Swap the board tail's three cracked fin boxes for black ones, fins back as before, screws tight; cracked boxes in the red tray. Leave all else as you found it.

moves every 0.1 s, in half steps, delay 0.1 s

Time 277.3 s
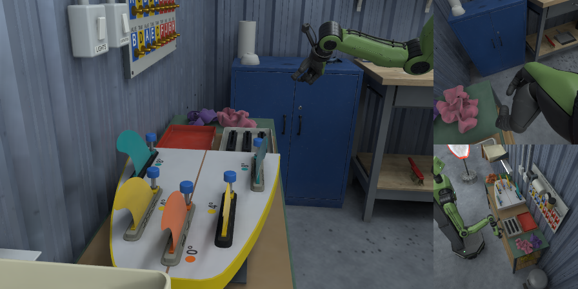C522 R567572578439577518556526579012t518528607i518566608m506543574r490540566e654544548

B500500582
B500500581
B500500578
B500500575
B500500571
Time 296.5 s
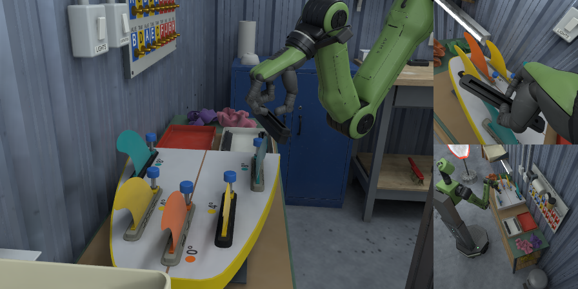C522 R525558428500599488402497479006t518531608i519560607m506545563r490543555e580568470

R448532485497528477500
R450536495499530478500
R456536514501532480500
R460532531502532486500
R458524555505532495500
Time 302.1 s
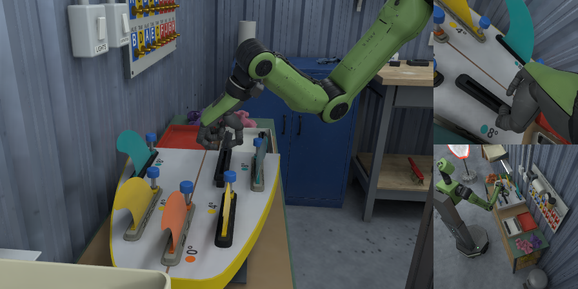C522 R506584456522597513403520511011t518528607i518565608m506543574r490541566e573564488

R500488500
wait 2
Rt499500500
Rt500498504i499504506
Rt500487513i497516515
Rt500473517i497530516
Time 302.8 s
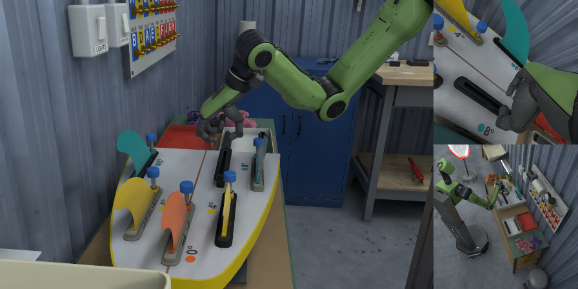C522 R506581456522596514403521511013t518527608i517567610m506543574r490541566e571563487

Rt498466511i499533508
Rt499474503
Rt498487498
hold
hold
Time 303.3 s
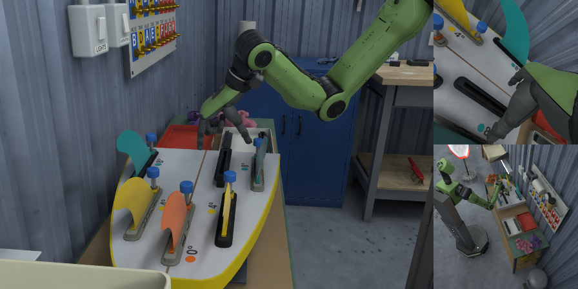C522 R506581456522596514403521511070t516490624i515605624m506543574r490541566e571563487

Ri500501500
hold
hold
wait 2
R492494515499510504500t499511502i500495502
R484486532501518506500t499518502i500488502
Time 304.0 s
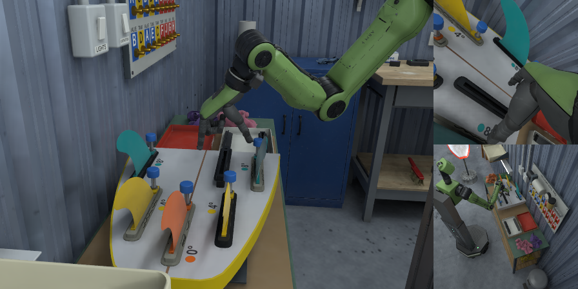C522 R506581456522597514403521512070t515489623i515605624m506543574r490541566e571562488

R478480547501526508500t500516501i500488501
R475476555500530512500t500511500i500489500
R474474559502532512500t500511500i500491500
R476472561502534512500t500507500i500489500
R476472561502534514500t500505500i500490500
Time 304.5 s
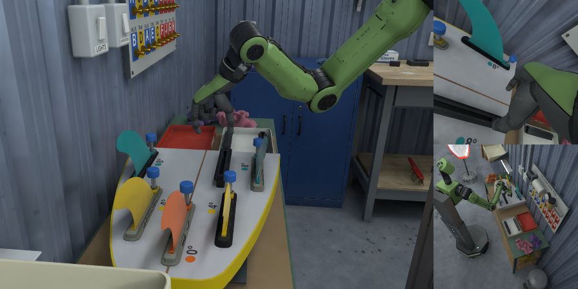C522 R500576468517598510407512534041t515510625i515588626m506543574r490541566e567559495

R476472561502532516500t500503500i500496500
R478472562502532516500i500496500
R478472560502530516500t500502500
R481476550500526514500i500496499
R487480539500520512500t501508499i501490499m500500498r500500499
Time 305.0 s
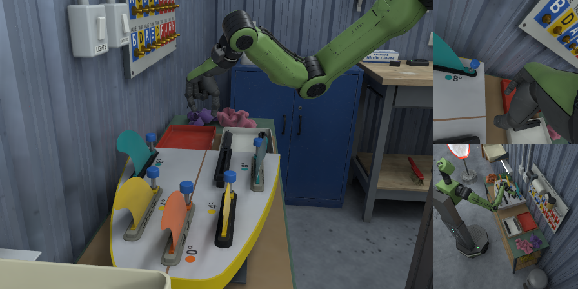C522 R493569484505600507421500561030t515516625i515577626m506543574r490541566e564552506

R493488521501512506500t500501500i500500499m499500500r500499500
R499496508i500503500m500500501r500500501
Rm500500501r500500501
Rt500499500
B500500501
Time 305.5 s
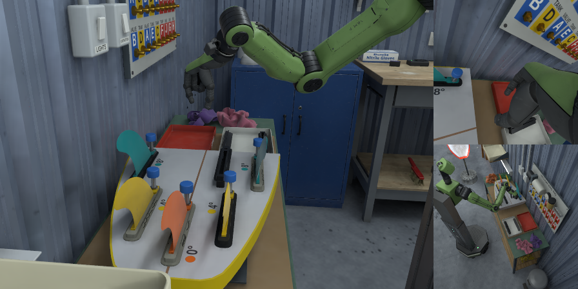C522 R491566489501600507427496568027t515517625i515576625m506543574r490540566e563550509

B500500508
B500500520
B500500536
B500500549
R499500496 B500500560
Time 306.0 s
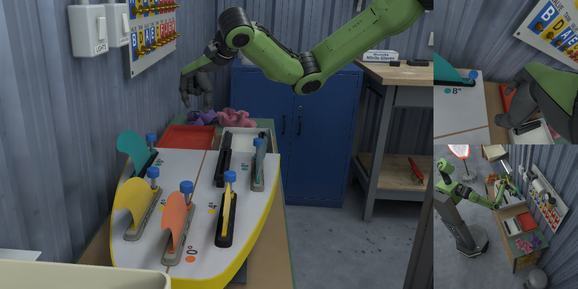C522 R489566477500600507422496563027t515517625i515576625m506543574r490540566e560550503

R501498496 B500500567
R501498496499498502500 B499500572
B499500573
R502500501500500500500 B499500572
B499500568
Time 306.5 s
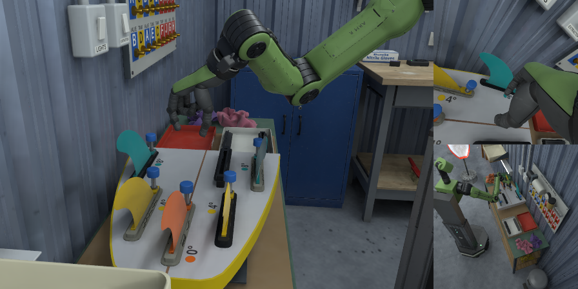C522 R489566432498600507408495540027t515517625i515576625m506543574r490540566e551550478

B499500559
B499500549
B499500536
R499500502 B499500521
hold
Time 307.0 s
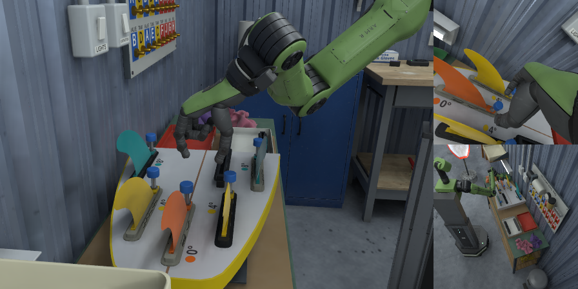C522 R496566401497600507403495522027t515517625i515576625m506543574r490540566e549550455

R499500504500502500500
hold
R500498500500500500500
hold
R501500498
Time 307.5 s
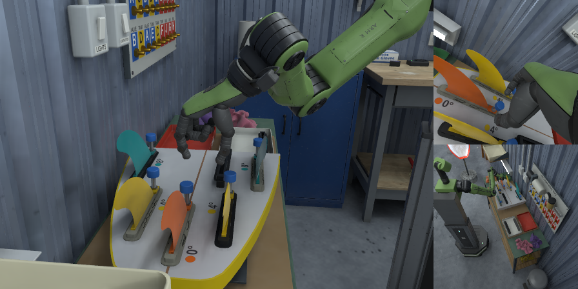C522 R496566401497600507403495523027t515517625i515576625m506543574r490540566e549550454

hold
hold
R484506505496506505500
R464514510491514508500
R449524516486520512500
R448528521483524512500
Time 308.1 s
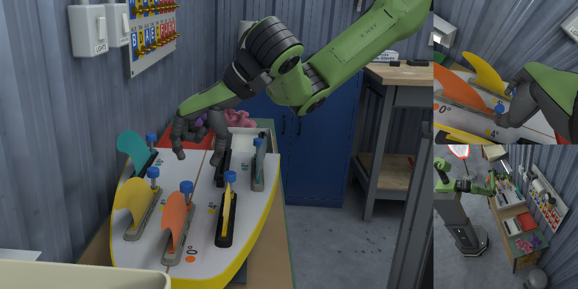C522 R492567402494600504404493527027t515517625i515576625m506543574r490540566e548549455

R468522526489528504500
R492514527496532495500
R510512523501532488500
R518516519504530485500
R515530514503520487500
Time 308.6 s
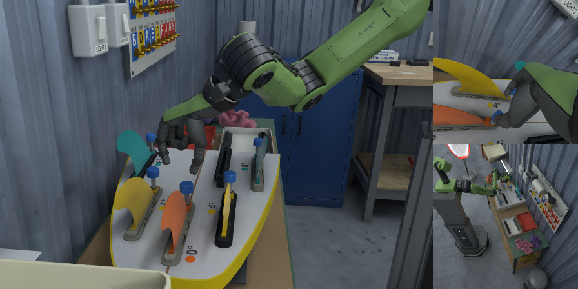C522 R487573408495600499416496555027t515517625i515576625m506543574r490540566e547548455

R507544508
R503548502
R502540501500496500500
R500522500500496500500
hold
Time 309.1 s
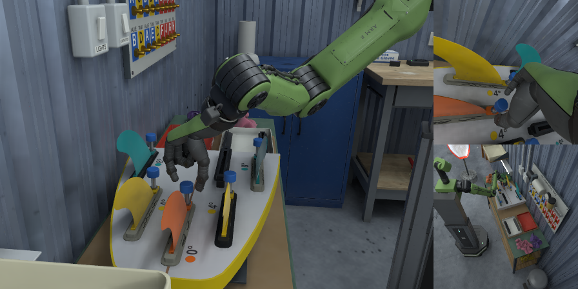C522 R488584409500600500419500558027t515517625i515576625m506543574r490540566e550551455

hold
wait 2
Rt500505500i500497500
Rt500506500i500496500
Ri500496501
Rt500505500i500496501
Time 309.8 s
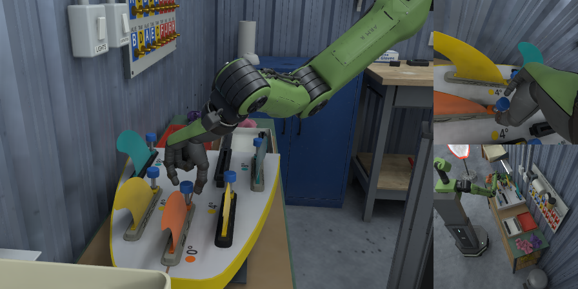C522 R488584409500600500419500558021t515522625i515573625m506543574r490540566e550551455

Rt500505500i500495500
Rt500505500i500493500
Rt500505500i500493500
Rt500505500i500494500
Rt500501499i500497499
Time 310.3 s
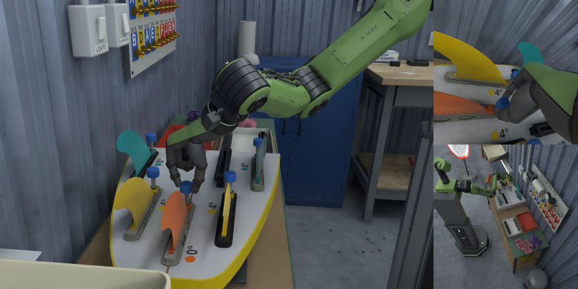C522 R488584409500600500419500558011t515528625i515566626m506543574r490540566e550551455

Rt500505498i500493498m500500499r500500499
Rt501509497i501489497m500500497r500500497
Ri501490497
Rt501509498m500500497r500500497
Rm500500497r500500497
Rm500500497r500500497
Rm500500497r500500497
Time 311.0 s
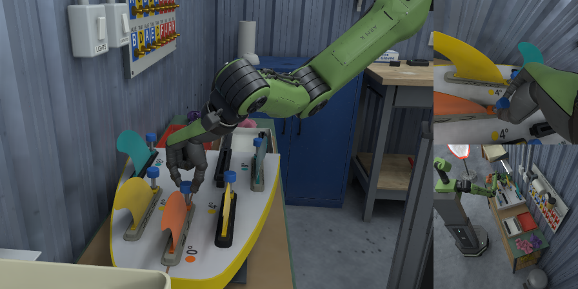C522 R488584409500600500419500558010t515529624i515564625m506544570r490540561e550551455

hold
Rm500500497r500501497
hold
Rm500500497r500501498
hold
Rm500501498r500501499
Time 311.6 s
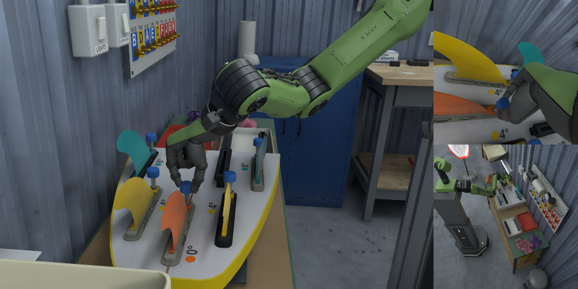C522 R488584409500600500419500558010t515529624i515565625m506544564r490542556e550551455

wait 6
R503498500
hold
hold
Ri501492498m500500501r500500501
Rt500499500i500501500m500500502
Rt500495500i500505500m500500503r500499502
Rr500499502
Rm500500502r500499502
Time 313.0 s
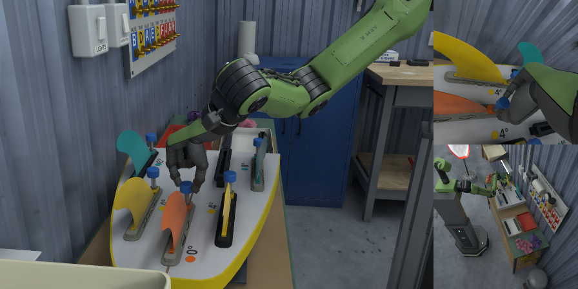C522 R488584409500600500419500558015t515526624i515568626m506545565r490542558e550551455

Rm500500502r500500502
Rr500500502
Rt500503500i500497500m500500502
Rt501508499i501492499r500500501
Rt501512498i501487498r500500501
Rt498511498i501487498
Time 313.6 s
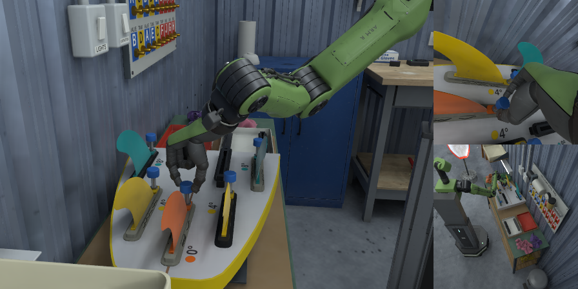C522 R488584409500600500419500558011t515529624i515566625m506544568r490541561e550551455

Ri502489498m500500501
Rt497510498i503489497
Rt497511498i504488497r500500501
Rt496511498i505488497
Rt496512498i505487497
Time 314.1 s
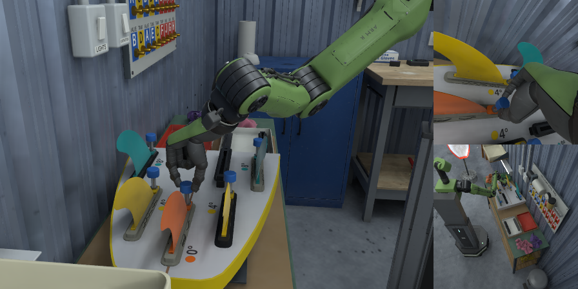C522 R488584409500600500419500558010t512530624i518565626m507544569r490541562e550551455

Rt496513497
Rt498514498i502486497
Rt499514498i500486496
Rt496503500i503496499
Rt496500500i503499499
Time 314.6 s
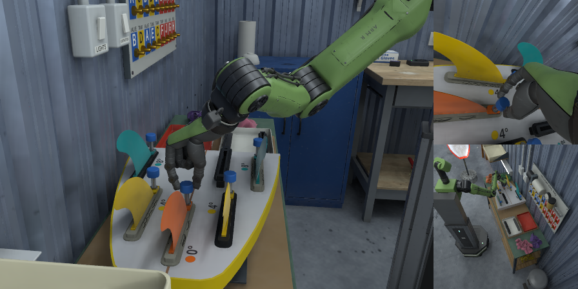C522 R488584409500600500419500558002t503535624i528560626m507544569r490541562e550551455

Rt495498500i504501500
Rt498496500i501503500
Rt504494500i496506500
Rt511492500i489507500
Rt514493500i486506500
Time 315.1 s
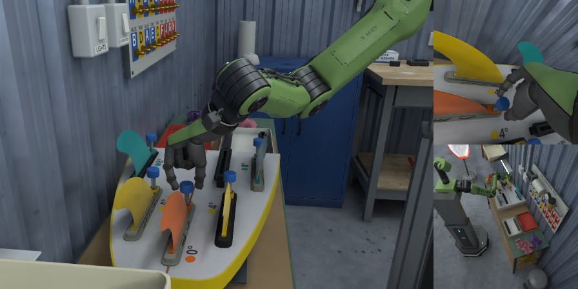C522 R488584409500600500419500558010t501530625i528565626m507544569r490541562e550551455

Rt511497499i489502499
Rt506504499i495496499
Rt503510498i500490498
Rt502512498i501487498
Rt499510498i502488498
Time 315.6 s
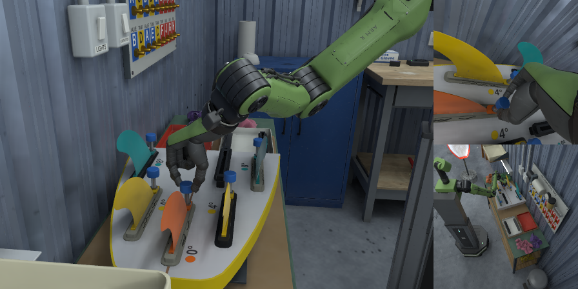C522 R488584409500600500419500558010t515530624i515566625m507544569r490541562e550551455

Rt498510498
Rt497510498i503489497
Rt496511498i504488497
Rt496512498i505488497
Rt497513498i505487497
Rt498513498i503486497
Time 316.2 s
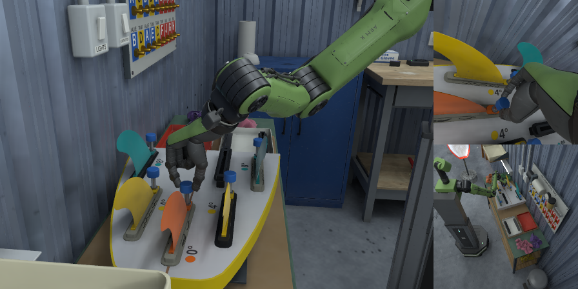C522 R488584409500600500419500558009t509531624i520565626m507544569r490541562e550551455

Rt499513498i501486497
Rt501513498
Rt497501500i503498499
Rt495498500i504501499
Rt496497500i503502499
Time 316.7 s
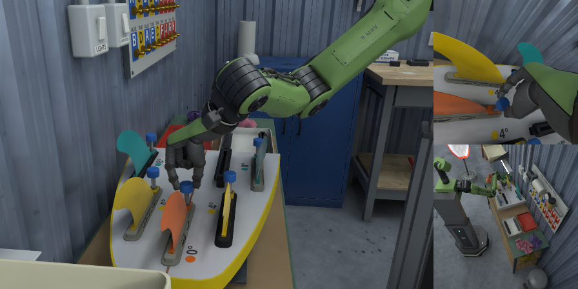C522 R488584409500600500419500558002t501535624i528560626m507544569r490541562e550551455

Rt501494500i499504500
Rt508492500i492507500
Rt514492500i487507500
Rt513495500i487505500
Rt509501499i493498499
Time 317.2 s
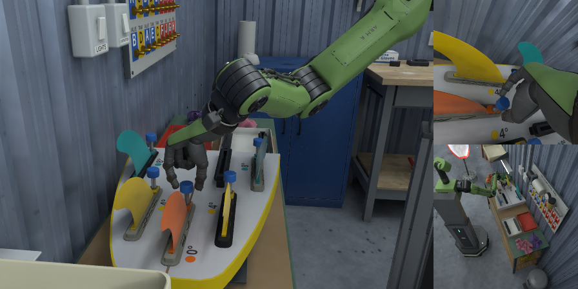C522 R488584409500600500419500558014t507527624i522568625m507544569r490541562e550551455

Rt504508499i498491499
Rt502513498i501487498
Rt498511498i501488498
Ri502489498
Rt497510497i503489497
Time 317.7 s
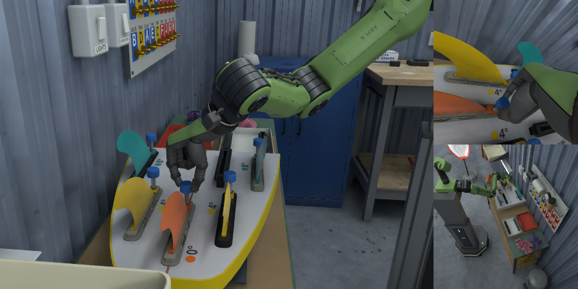C522 R488584409500600500419500558010t514530624i515565626m507544569r490541562e550551455

Rt497511498i504488497
Rt496512498i504488497
Rt496513498i504487497
Rt497513498i504487497
Rt499514498i503486497
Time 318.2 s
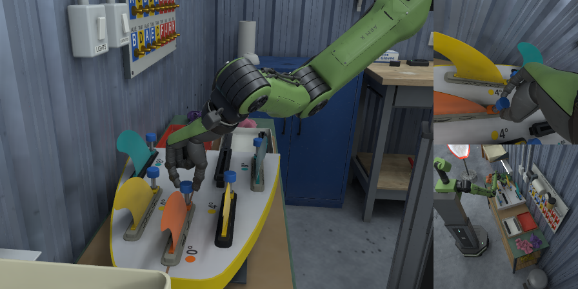C522 R488584409500600500419500558008t508531625i521564626m507544569r490541562e550551455

Rt500513498
Rt496502500i502497500
Rt496499500i503500500
Rt496497500i504501499
Rt499496500i501503499
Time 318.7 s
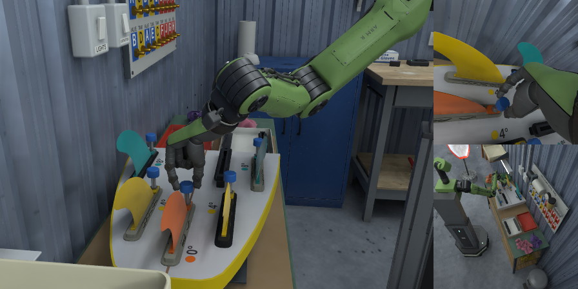C522 R488584409500600500419500558003t500534624i530561626m507544569r490541562e550551455

Rt505493500i495507500
Rt512492500i488508500
Rt514494500i486506500
Rt510499499i490500499
Rt505505499i496494499
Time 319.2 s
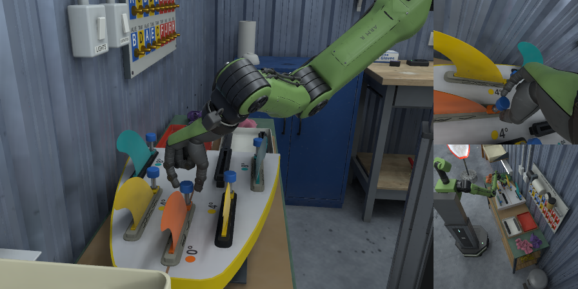C522 R488584409500600500419500558016t510526625i520569626m507544569r490541562e550551455

Rt502511498i500489498
Rt501512498i501488498
Rt499510498i502489498
Rt498510498i503489498
Rt497510497i504488497
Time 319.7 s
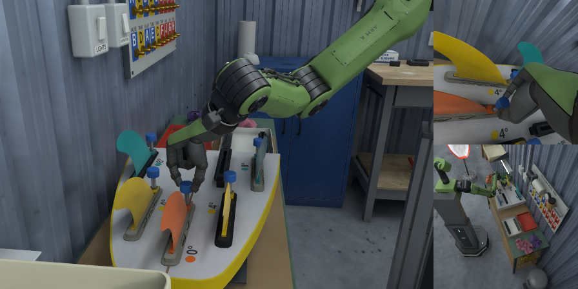C522 R488584409500600500419500558010t514530624i516565626m507544569r490541562e550551455

Rt496511498i504488497
Rt496512498i504487497
Rt497513498i503487497
Rt498514498i502487497
Ri501487497
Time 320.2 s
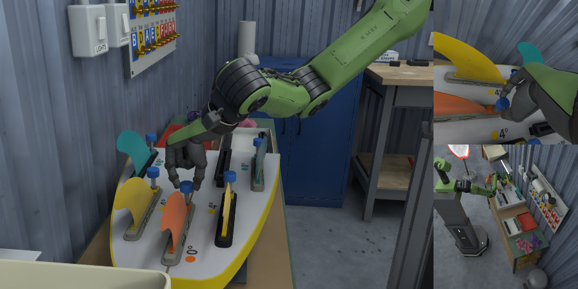C522 R488584409500600500419500558007t507532624i523563626m507544569r490541562e550551455

Ri500487496
Rt496500500i503498500
Rt495498500i504501500
Rt496497500i502503500
Rt502494500i497505499
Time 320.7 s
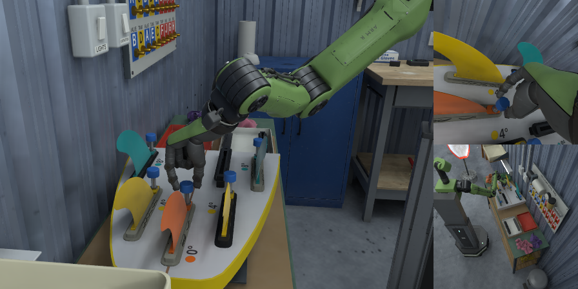C522 R488584409500600500419500558003t500534624i530560626m507544569r490541562e550551455

Rt510492500i491507500
Rt515493500i487507500
Rt513496500i489503500
Rt507502499i494497499
Rt502509498i498491498
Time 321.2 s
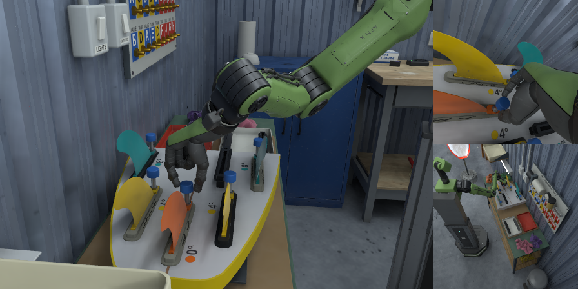C522 R488584409500600500419500558016t514526624i516569626m507544569r490541562e550551455

Rt501512498i500488498
Rt498510498i501488498
Rt498510498i503489498
Rt497510498
Rt496511498i504488497
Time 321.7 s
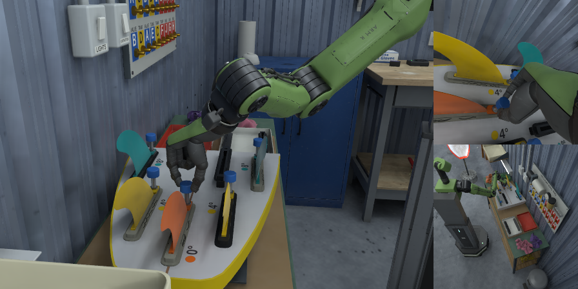C522 R488584409500600500419500558010t514530624i516565626m507544569r490541562e550551455

Rt496512498i504488497
Rt497513498i505487497
Rt498513498i504486497
Rt499513498
Rt500513498i499487496
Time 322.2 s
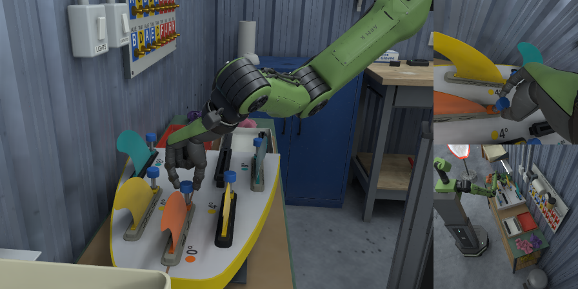C522 R488584409500600500419500558006t506533625i525563626m507544569r490541562e550551455

Rt496502499i502497499
Rt495499499i504500499
Rt496497500i504502500
Rt500495500i500504500
Rt507493500i493507500
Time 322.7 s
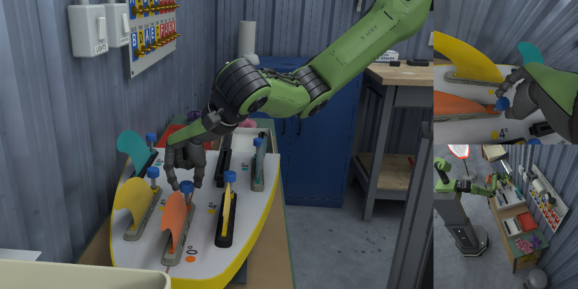C522 R488584409500600500419500558004t499534624i531561625m507544569r490541562e550551455

Rt513492500i487507500
Rt514494500i487505500
Rt509500500i492499500
Rt504507499i497493499
Rt502512498i500488498
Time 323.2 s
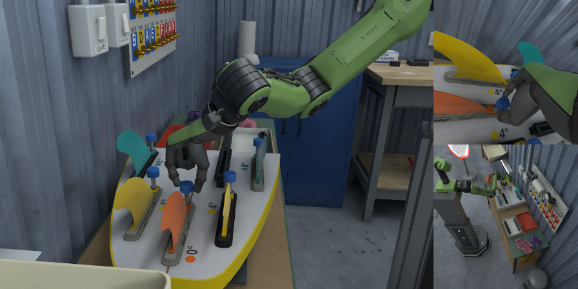C522 R488584409500600500419500558016t514525624i516569626m507544569r490541562e550551455

Rt499511498i501488497
hold
Rt498510498i503489497
Rt497511498i504488497
Rt496511498i505488497
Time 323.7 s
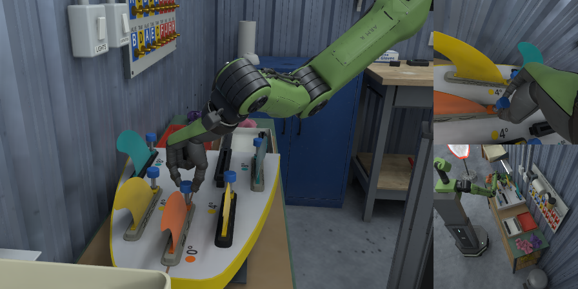C522 R488584409500600500419500558010t513530624i517565626m507544569r490541562e550551455

Rt496512498i504487497
Rt497513498i503487497
Rt498513498i502486497
Rt500513498i501486497
Rt496503500i503496500
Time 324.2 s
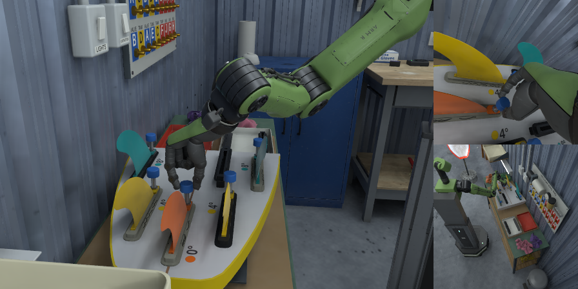C522 R488584409500600500419500558004t504534624i526562626m507544569r490541562e550551455

Rt496500500i503499499
Rt496498500i504501499
Rt498496500i501503499
Rt504493500i496506500
Rt511492500i490507500
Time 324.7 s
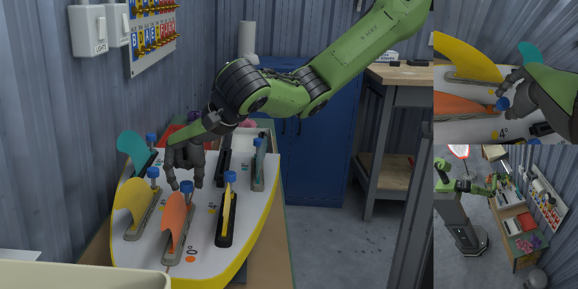C522 R488584409500600500419500558006t499532624i530562625m507544569r490541562e550551455

Rt514493500i486506500
Rt511498500i489502500
Rt506504499i495496499
Rt503510498i500489498
Rt502512498i501487498
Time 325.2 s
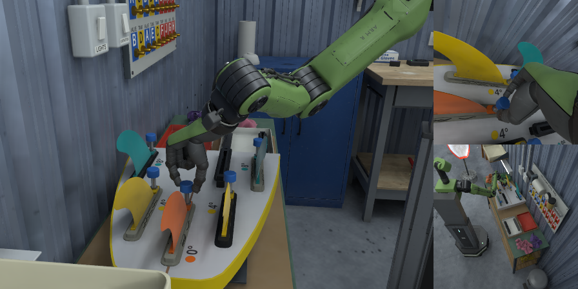C522 R488584409500600500419500558012t514528624i515567625m507544569r490541562e550551455

Rt499510498
Rt498510498i502489498
Rt497510497i504489497
Rt497511498i505488497
Rt496512498i504488497
Rt497513498i504487497
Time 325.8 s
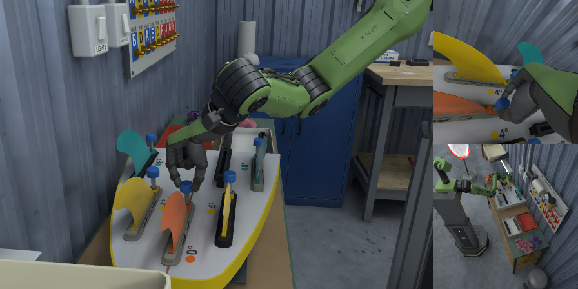C522 R488584409500600500419500558010t511530624i519565626m507544569r490541562e550551455

Rt498514498i503487497
Rt499514498i501486497
Ri499487496
Rt496501499i502498499
Rt495498499i504501499
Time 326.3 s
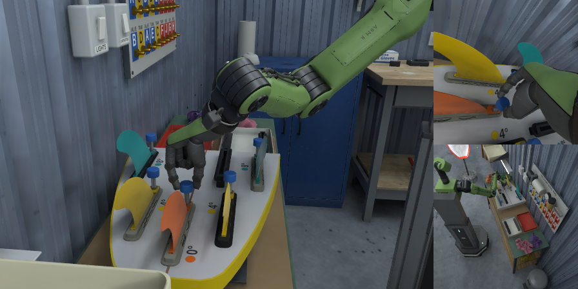C522 R488584409500600500419500558002t503535624i527560626m507544569r490541562e550551455

Rt496497500i503502500
Rt501494500i499504500
Rt508493500i492507500
Rt514493500i487507500
Rt513495500i487505500
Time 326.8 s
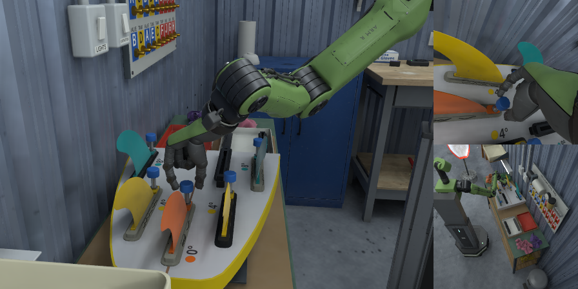C522 R488584409500600500419500558010t502530624i527565626m507544569r490541562e550551455

Rt509501500i493498500
Rt504508499i498491499
Rt502512498i501487498
Rt498511498i501488497
Ri502489497
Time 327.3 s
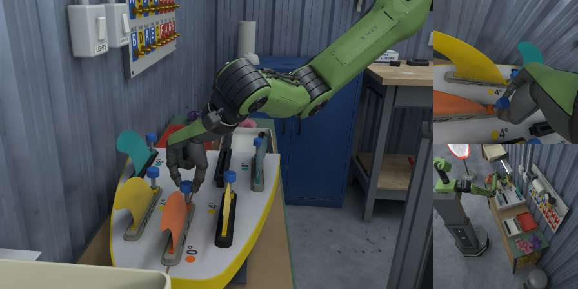C522 R488584409500600500419500558011t515529624i515566626m507544569r490541562e550551455

Rt497510498i503489497
Rt497511498i504488497
Rt496512498i504488497
Rt496513498i504487497
Rt497513498i503486497
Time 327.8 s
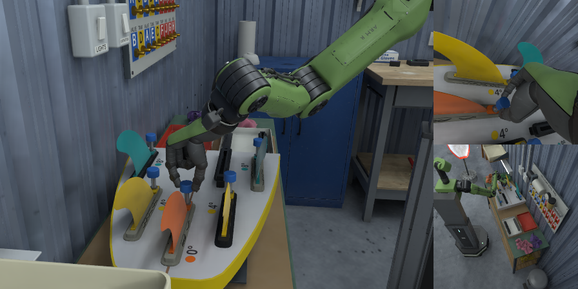C522 R488584409500600500419500558009t510531625i520565626m507544569r490541562e550551455

Rt498513498i502486497
Rt500513498
Rt497502499i503497499
Rt496499499i504499499
Rt495498500i504501499
